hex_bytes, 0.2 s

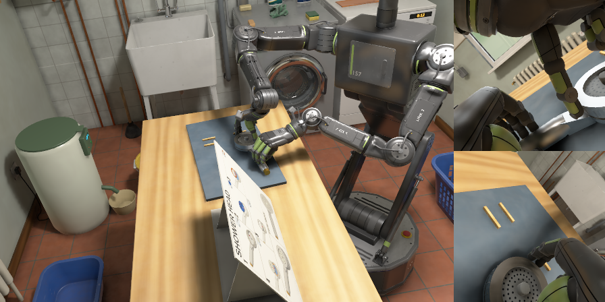R -9 855 1261, -1 100 0, -58 0 81, 94, tips 15 -8 124, 23 101 125, 6 100 125, -10 43 56, -22 42 51. L 30 869 1144, -47 87 -14, 83 49 26, 19, tips 15 -28 124, 21 -62 125, 3 -62 125, -12 -61 122, -27 -58 110. Base. Camera 1766, -6 58 81, 100 10 0

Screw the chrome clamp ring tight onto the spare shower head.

7FB8058088098024FF0088017C87F28008297F38088458018017F08368087E6825800800800800800800F5C800800800800800800800800800800800800800800800800800800
